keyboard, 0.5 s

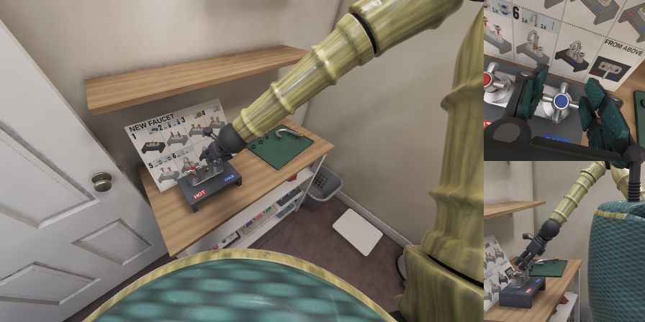R -115 456 483, -39 76 52, 80 0 61, 54. Base. Head 3 46. Camera 616, 0 72 70, 100 0 0

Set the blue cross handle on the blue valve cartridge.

> d1 f1 w1 z10
